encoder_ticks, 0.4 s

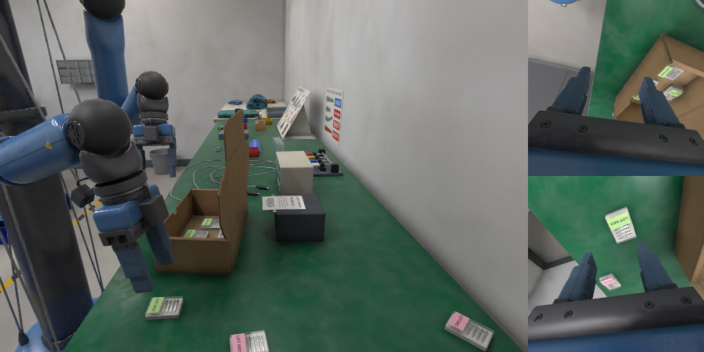R joints -3 18 91 2 -97 -14, 584 -179 92, 20 5 -98, -30 95 -2, 56. L joints -19 -15 135 12 -104 -34, 343 79 132, 18 -27 -95, 84 54 0, 66. Torso joints 713. Base. Camera 907 -448 381, -42 84 -34, 90 44 -1
2011,2253,3080,2071,946,1891,56,1835,1877,3582,2184,860,1661,66,713,0,0,2048

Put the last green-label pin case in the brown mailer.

2009,2258,3070,2069,948,1893,56,1842,1881,3577,2188,859,1655,66,713,-43,-40,2104
